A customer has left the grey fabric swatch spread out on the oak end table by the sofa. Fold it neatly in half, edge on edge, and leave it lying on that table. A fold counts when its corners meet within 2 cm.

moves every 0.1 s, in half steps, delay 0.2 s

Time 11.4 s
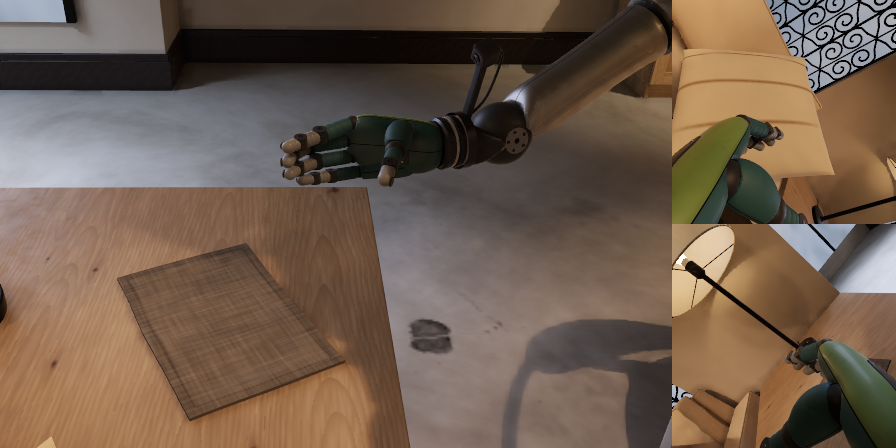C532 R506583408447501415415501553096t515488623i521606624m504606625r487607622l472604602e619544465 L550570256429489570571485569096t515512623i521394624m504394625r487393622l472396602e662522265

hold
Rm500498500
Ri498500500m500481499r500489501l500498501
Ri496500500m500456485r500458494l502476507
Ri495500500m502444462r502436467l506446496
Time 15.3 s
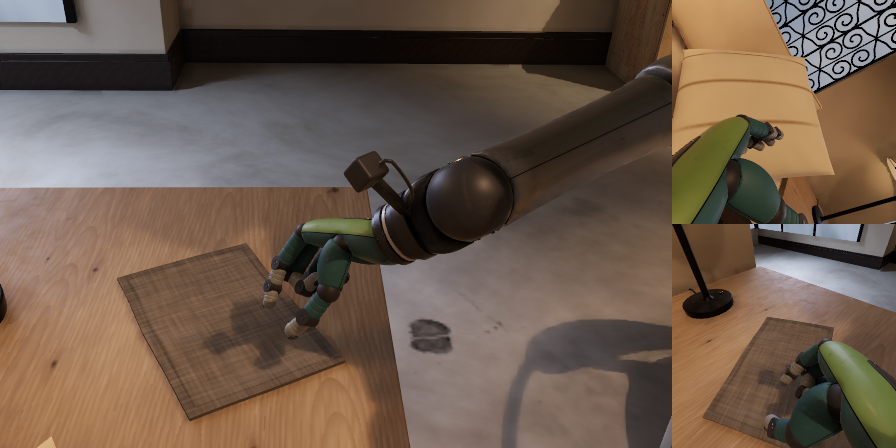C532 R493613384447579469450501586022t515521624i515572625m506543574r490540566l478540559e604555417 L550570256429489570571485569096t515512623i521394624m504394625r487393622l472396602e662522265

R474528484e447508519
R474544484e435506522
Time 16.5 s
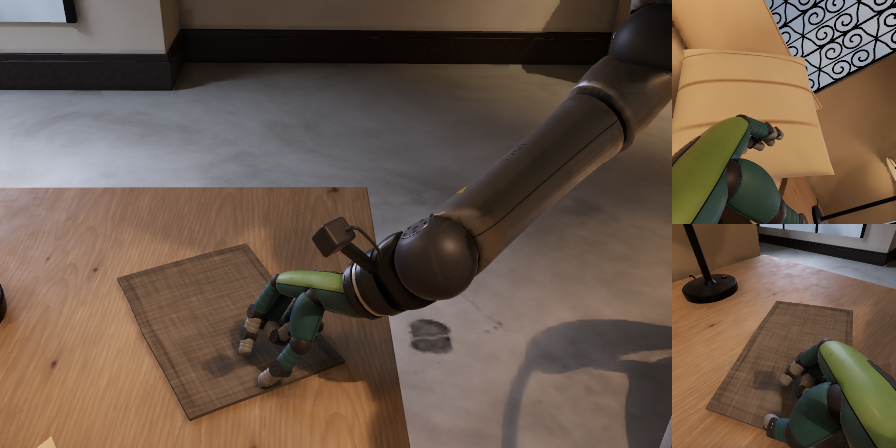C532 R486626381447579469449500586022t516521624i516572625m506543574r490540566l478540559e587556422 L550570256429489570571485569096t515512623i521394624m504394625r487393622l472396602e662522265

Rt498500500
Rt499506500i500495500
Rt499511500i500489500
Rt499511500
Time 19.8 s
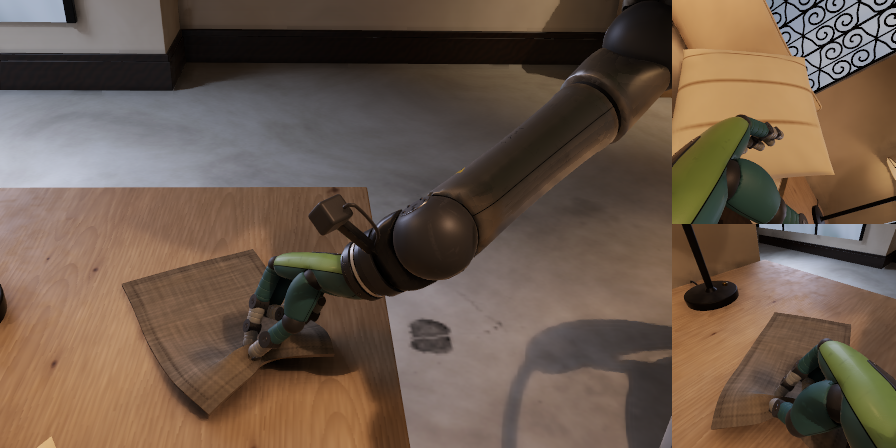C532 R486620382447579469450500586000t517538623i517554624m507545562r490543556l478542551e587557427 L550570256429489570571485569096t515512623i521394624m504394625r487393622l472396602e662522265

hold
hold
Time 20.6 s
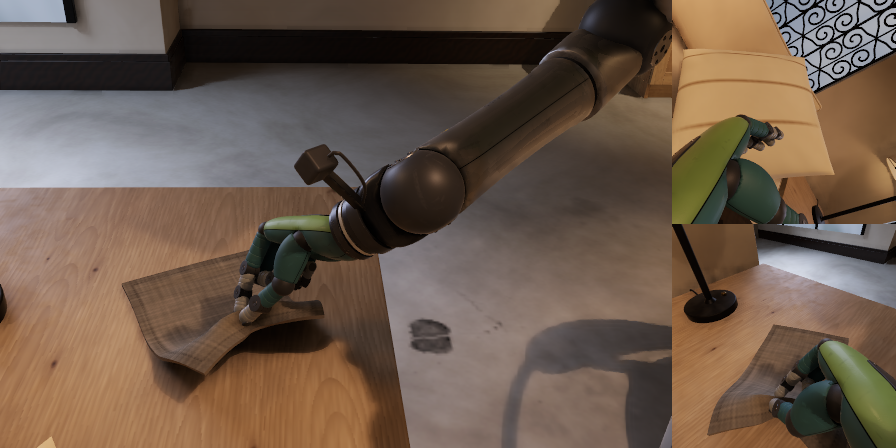C532 R482611388449578464450507586000t517538623i517554624m507545562r490543556l478542551e582555439 L550570256429489570571485569096t515512623i521394624m504394625r487393622l472396602e662522265

R467472558478500487500e484486556
R465486564478500487500e480484553
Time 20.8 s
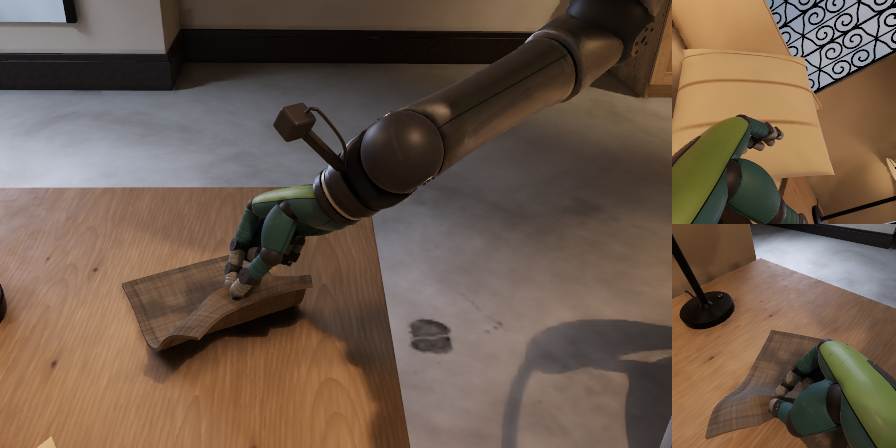C532 R480608392452578459450514586000t517538624i517554624m507545562r490543556l478542551e581555442 L550570256429489570571485569096t515512623i521394624m504394625r487393622l472396602e662522265

R463496564478500487500t504537480e477482550
R464510566478502487500e474480547
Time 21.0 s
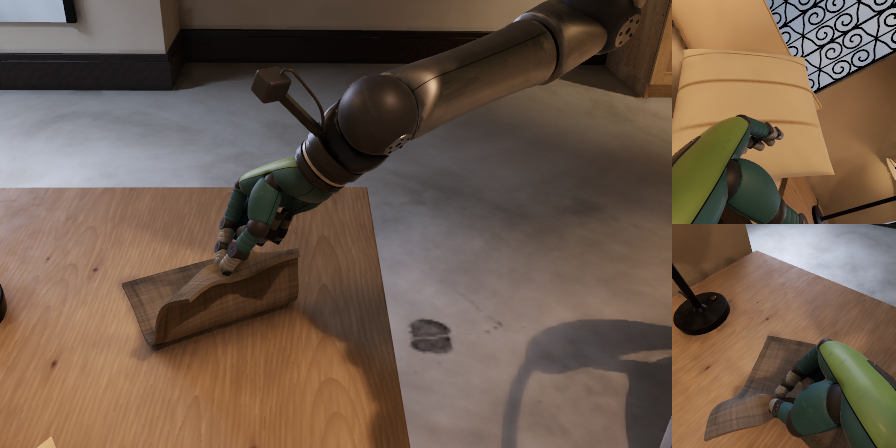C532 R475605399457576451452526584000t517538624i517554624m507545562r490543556l478542551e578552451 L550570256429489570571485569096t515512623i521394624m504394625r487393622l472396602e662522265

R466522561478502487500e473480541
R469536558478500487500e472480533
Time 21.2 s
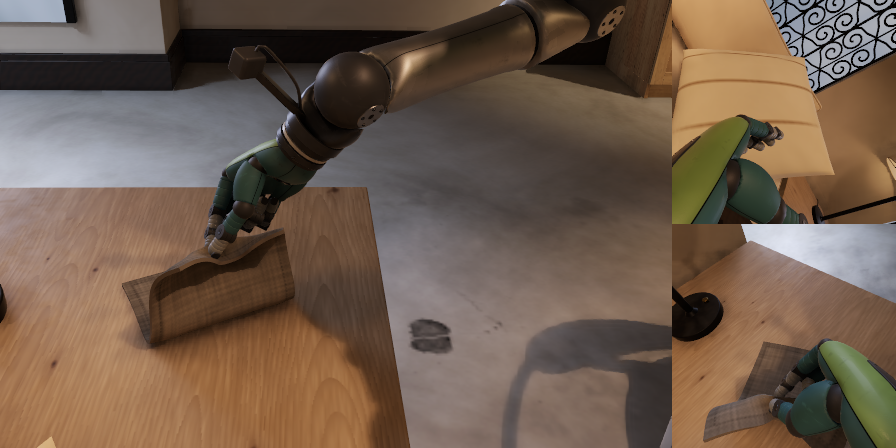C532 R472606406460574445454535581000t517538624i517554624m507545562r490543556l478542551e575550456 L550570256429489570571485569096t515512623i521394624m504394625r487393622l472396602e662522265

R471544552478500489500e469482525
R477548544481502490500
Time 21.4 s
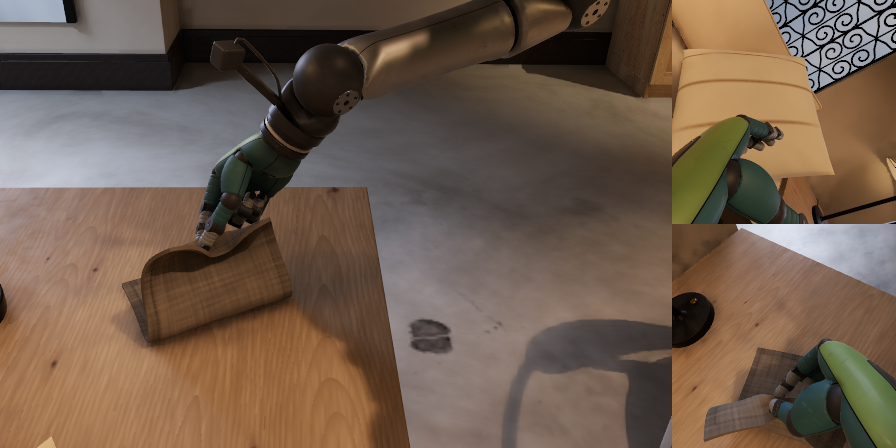C532 R468610412464571439456544578000t517538624i517554624m507545562r490543556l478542551e572548460 L550570256429489570571485569096t515512623i521394624m504394625r487393622l472396602e662522265

R482548535483502490500
R488540524486500493500
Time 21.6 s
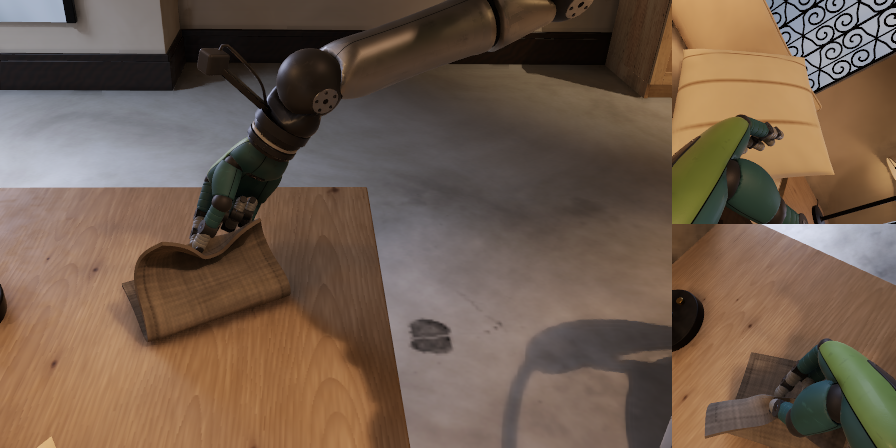C532 R465615417466567434458551575000t516538624i517554624m507545562r490543556l478542551e569547462 L550570256429489570571485569096t515512623i521394624m504394625r487393622l472396602e662522265

R491528516491500495500
R497516508
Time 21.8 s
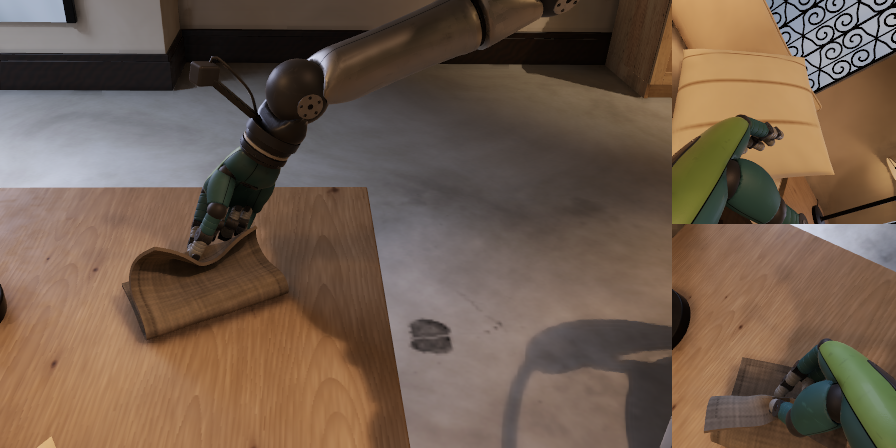C532 R464619419468565431459557572000t516538624i517554624m507545562r490543556l478542551e566546462 L550570256429489570571485569096t515512623i521394624m504394625r487393622l472396602e662522265

R499506503499500498500
R502502499
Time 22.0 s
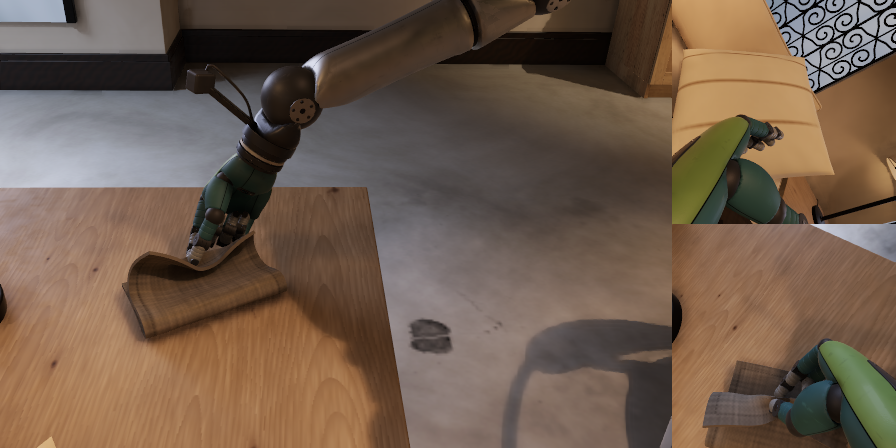C532 R463621420469564430460558571000t516538624i517554624m507545562r490543556l478542551e565545462 L550570256429489570571485569096t515512623i521394624m504394625r487393622l472396602e662522265

Ri507466479
hold
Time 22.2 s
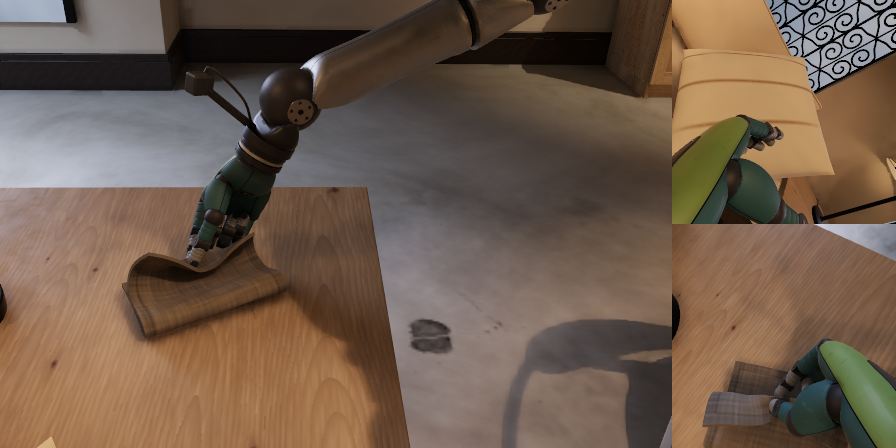C532 R464622420469564430461559571000t516538624i517554624m507545562r490543556l478542551e565545461 L550570256429489570571485569096t515512623i521394624m504394625r487393622l472396602e662522265

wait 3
Rt503534482i506469482m500500501
Rt501519492i503484492m500500503r500498504l501499503
Rt499499499i499503500m500500506r501496505l501498507
Rt498492501i498510501m500499506r500498505l501498505
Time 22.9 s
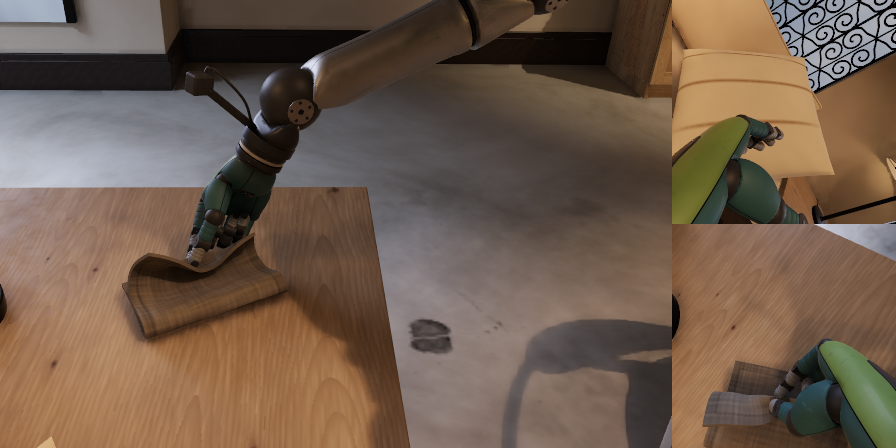C532 R464622420469564430461559571000t516538624i517554624m507545563r490543556l478542551e565545461 L550570256429489570571485569096t515512623i521394624m504394625r487393622l472396602e662522265

Rt498491501i497510501m500500506
Ri498508501r500500502l500500502
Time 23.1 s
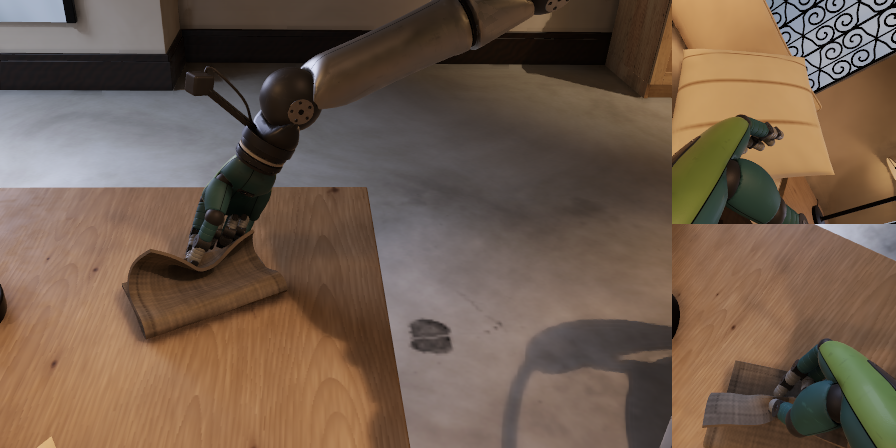C532 R464622420469564430461559571000t517538624i518555624m507545565r490541559l479540554e565545461 L550570256429489570571485569096t515512623i521394624m504394625r487393622l472396602e662522265

Rt500497500i500503500r500500502
Ri500500501m500500502r500500502
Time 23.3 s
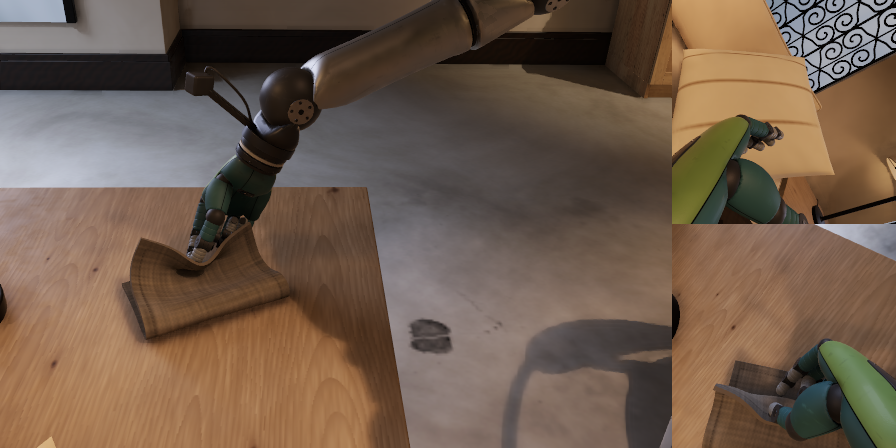C532 R464622420469564430461559571008t515531624i515563625m507544570r490540562l479540557e565545461 L550570256429489570571485569096t515512623i521394624m504394625r487393622l472396602e662522265

R495498509t500497500i500503500r500500502l500500501
R486496525r500500502
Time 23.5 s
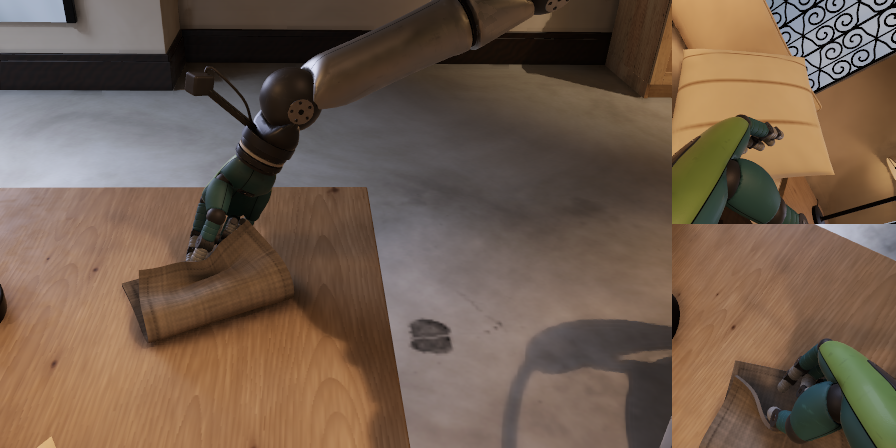C532 R464622420469564430461559571010t515530624i515564625m507545571r490540563l478540558e565545461 L550570256429489570571485569096t515512623i521394624m504394625r487393622l472396602e662522265

R477492546m500499501r500500502
R470486566501500502500l501499501
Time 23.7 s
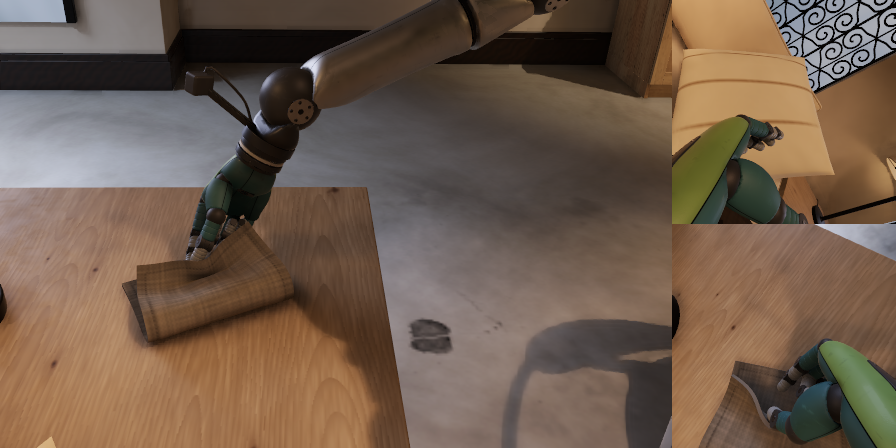C532 R463621422469564430461559571012t515528624i515565626m507545573r490540564l478540559e564545462 L550570256429489570571485569096t515512623i521394624m504394625r487393622l472396602e662522265

R476478574503500503500t500495500i500505500m500499501
R492470581509500505500t500490500i500510500e504474548
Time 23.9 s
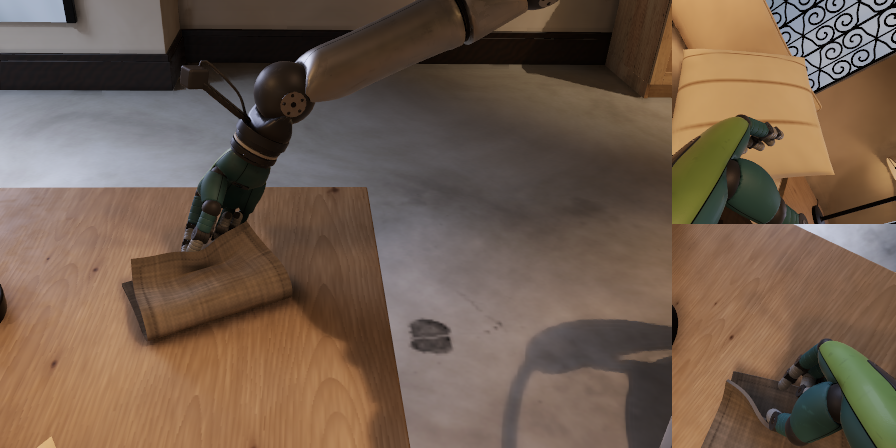C532 R460620427469564430461559571014t515527624i515567625m507544573r490540566l478540559e562543465 L550570256429489570571485569096t515512623i521394624m504394625r487393622l472396602e662522265

R518466572510500504500t500485500i500515500
R542462561511500506500t500485500i500514500
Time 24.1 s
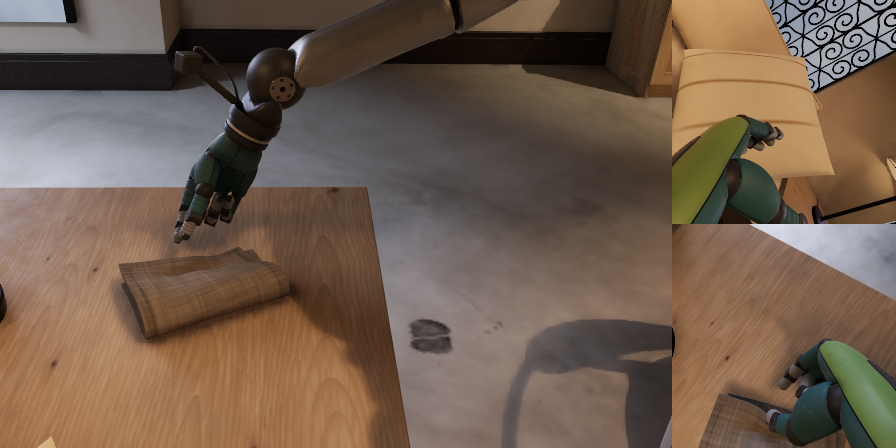C532 R458618436468565431460557572017t515525624i515569625m507544574r490540566l479539560e562540469 L550570256429489570571485569096t515512623i521394624m504394625r487393622l472396602e662522265

R560462543511500506500
R573464531510500504500
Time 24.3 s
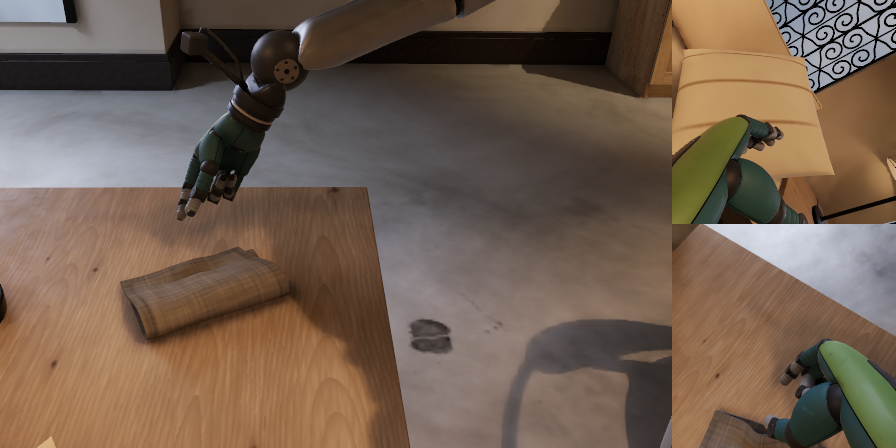C532 R460614444467567434459553574031t515516625i515579625m507544574r490540566l479539560e567538476 L550570256429489570571485569096t515512623i521394624m504394625r487393622l472396602e662522265

R577468521509500505500
R574472513507500506500
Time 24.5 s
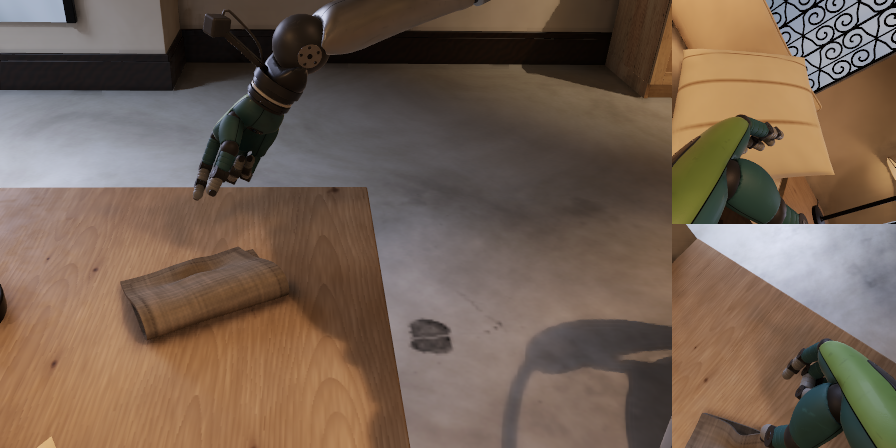C532 R467610448465569437458549576040t515509625i515585625m507544574r490540566l479539560e575536482 L550570256429489570571485569096t515512623i521394624m504394625r487393622l472396602e662522265

R564478509506500504500e558478531
R546484507e539480523
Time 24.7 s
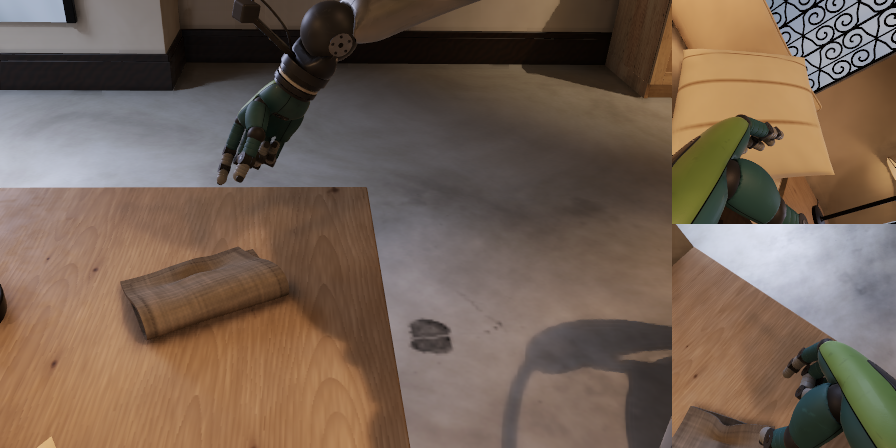C532 R474607450464570439457546578041t515508624i515585625m507544574r490540566l479539560e580535484 L550570256429489570571485569096t515512623i521394624m504394625r487393622l472396602e662522265

R529490503503498501500
R513496499
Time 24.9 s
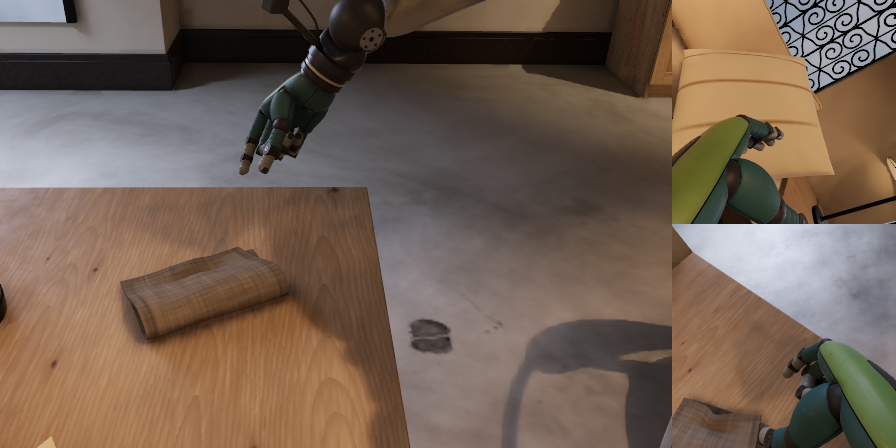C532 R482604451462571441456543579041t515508624i515585625m507544574r490540566l479539560e588532489 L550570256429489570571485569096t515512623i521394624m504394625r487393622l472396602e662522265

R504500499500500500500
hold
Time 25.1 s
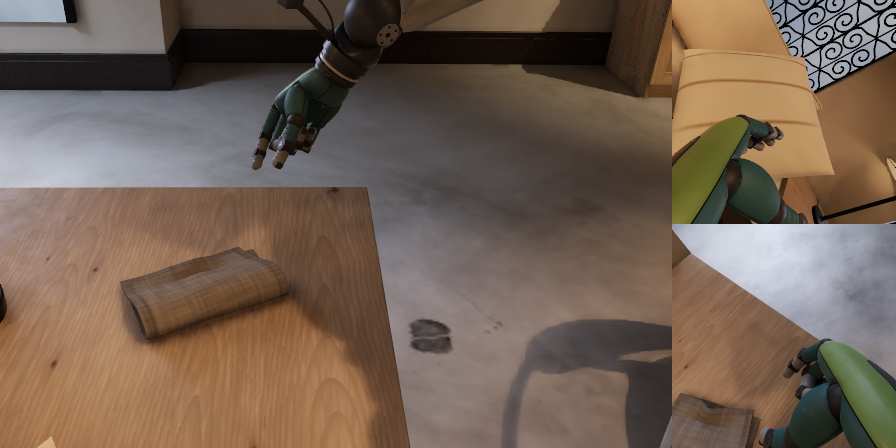C532 R484603452462571441456542579041t515508624i515585625m507544574r490540566l479539560e589532489 L550570256429489570571485569096t515512623i521394624m504394625r487393622l472396602e662522265

hold
R498502484t500506500i500494500
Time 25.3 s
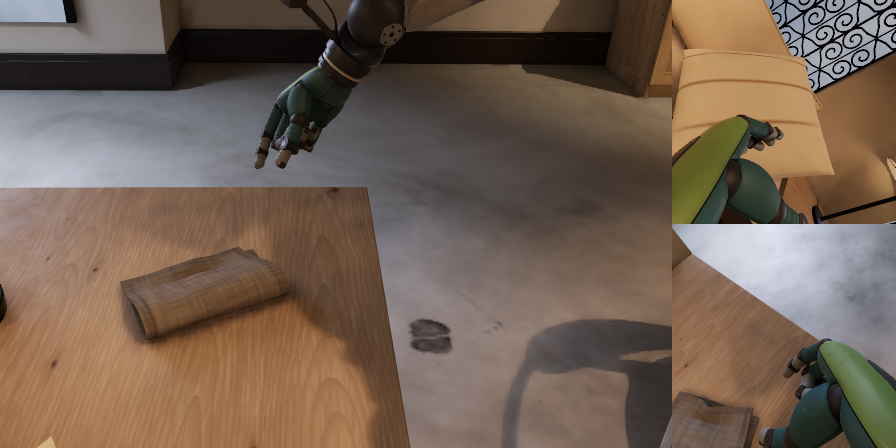C532 R485603452462571441456542579041t515508624i515585625m507544574r490540566l479539560e590532489 L550570256429489570571485569096t515512623i521394624m504394625r487393622l472396602e662522265

R497502465503500501500t500512500i500489500
R495502444503500503500t500512500i500488500
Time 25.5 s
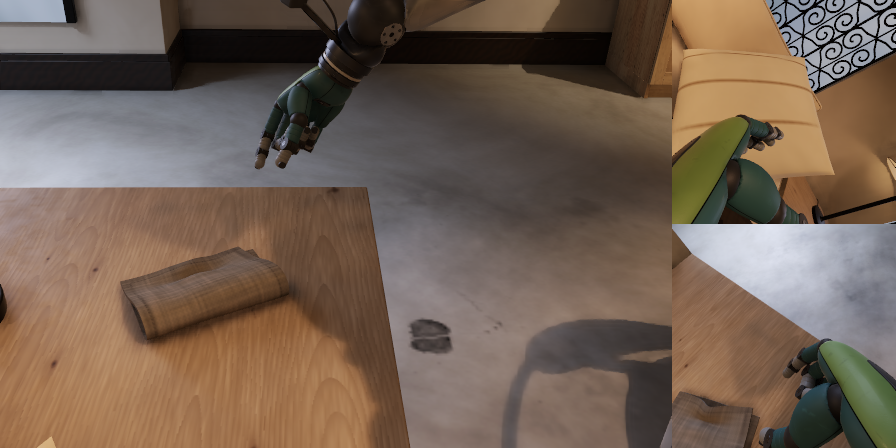C532 R485603451462571441456542579041t515508624i515585625m507544574r490540566l479539560e590532488 L550570256429489570571485569096t515512623i521394624m504394625r487393622l472396602e662522265

R495504429505500502500t500510500i500488500
R493508423505500502500t500509500i500488500e492540447
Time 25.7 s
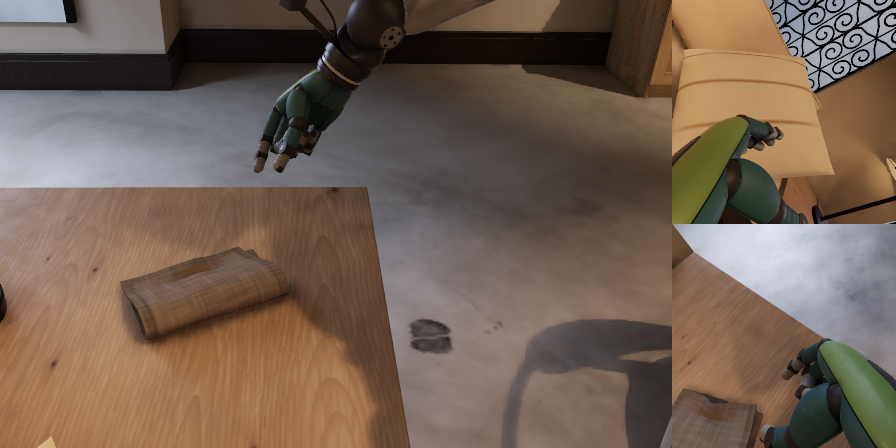C532 R484604447462572442456541580030t515515625i515578625m507544574r490540566l479539560e590536484 L550570256429489570571485569096t515512623i521394624m504394625r487393622l472396602e662522265

R492512421505500502500t500509500i500488500e489538446
R493516423506500504500t500510500i500494500e491538441
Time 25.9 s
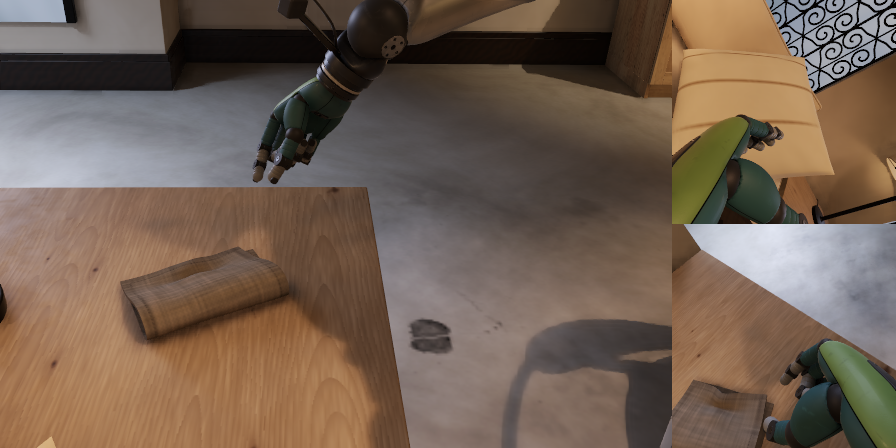C532 R484604438461572443455539580021t515521625i515571626m507544574r490540566l479539560e589540479 L550570256429489570571485569096t515512623i521394624m504394625r487393622l472396602e662522265

R495520424506500504500t500504500i500496500e492536436
R497530428508500503500t500504500i500498500e493534434
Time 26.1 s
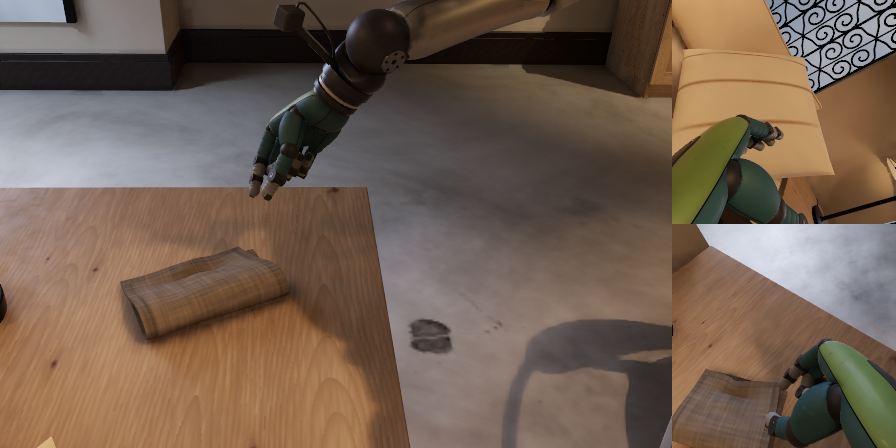C532 R483605432461573444455538581014t515525625i515565626m507544574r490540566l479539560e589542476 L550570256429489570571485569096t515512623i521394624m504394625r487393622l472396602e662522265

R496538435509500505500t501502499i501495499e492532432
R496546446509500505500t501509497i502490497m500500498r500500498l500501498e493526438
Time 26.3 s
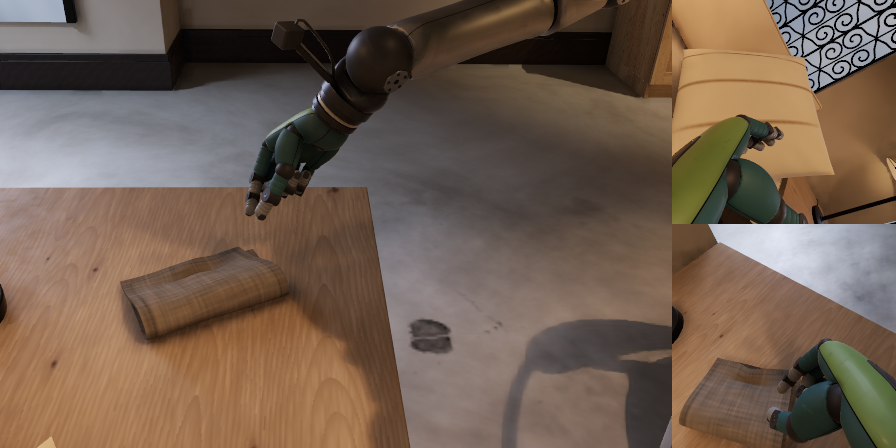C532 R483607424460574446454535582008t515530625i515562626m507544574r490540566l479539560e588546469 L550570256429489570571485569096t515512623i521394624m504394625r487393622l472396602e662522265

R497550460508500503500t500502500i500501500m499500500r500501500l500501500
R500544478508502503500i499503501r500500501
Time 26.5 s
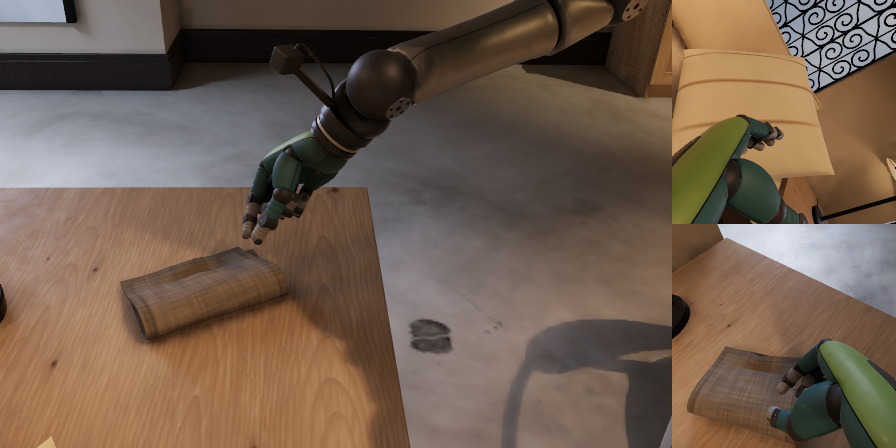C532 R482612415458575448453531583004t515532624i516559625m507544574r490540566l479539560e587551458 L550570256429489570571485569096t515512623i521394624m504394625r487393622l472396602e662522265

R500536489r500500501l500500501
R501530497503500501500m500500501
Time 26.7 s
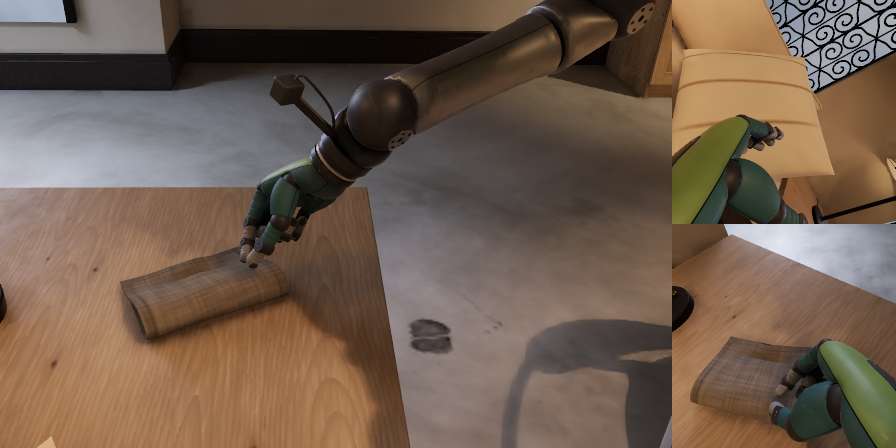C532 R481618412457576451453528584000t515535623i516557624m506544573r490540565l479540559e586553454 L550570256429489570571485569096t515512623i521394624m504394625r487393622l472396602e662522265

R502524499i500501500
R507512497
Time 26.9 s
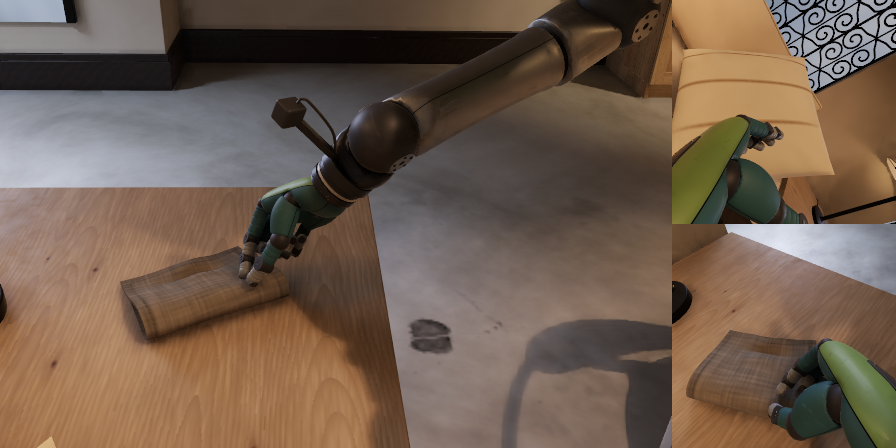C532 R481621411456576452453526584003t515533624i516560625m506544574r490540566l479540560e586553452 L550570256429489570571485569096t515512623i521394624m504394625r487393622l472396602e662522265

R511504496
R514500497
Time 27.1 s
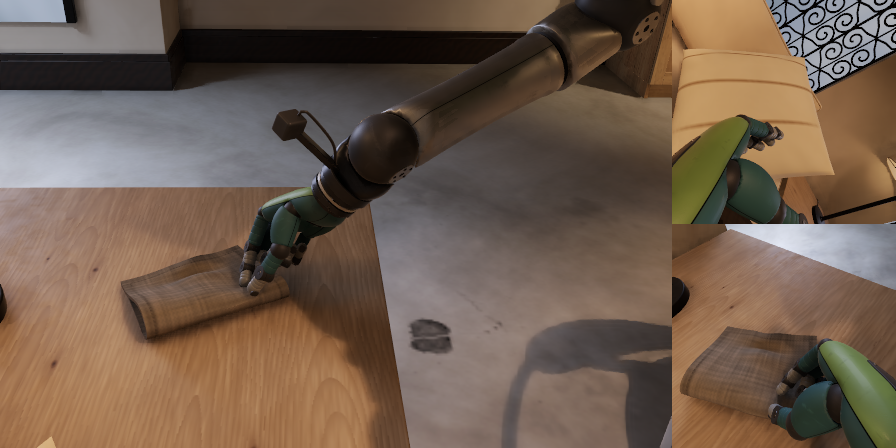C532 R482624411456576452453526584004t515533625i516560625m506544574r490540566l479539560e586553451 L550570256429489570571485569096t515512623i521394624m504394625r487393622l472396602e662522265

R514500497
R507500497
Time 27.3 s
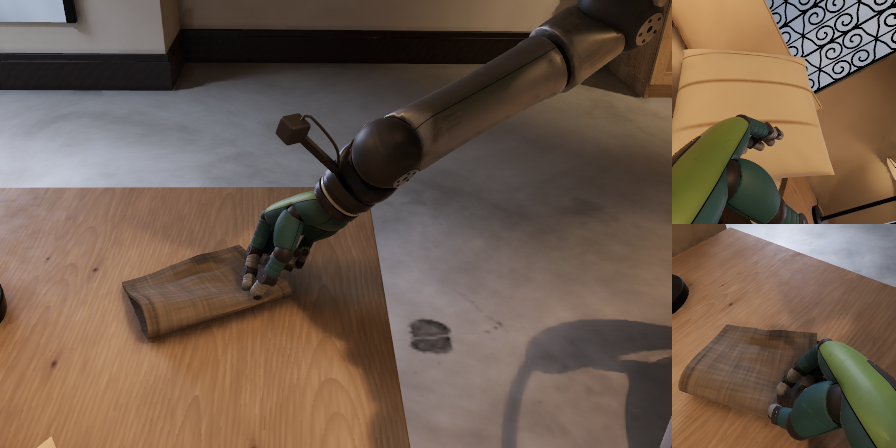C532 R483624410456576452453526584004t515533625i516560625m506544575r490540566l479539560e588553451 L550570256429489570571485569096t515512623i521394624m504394625r487393622l472396602e662522265

hold
hold
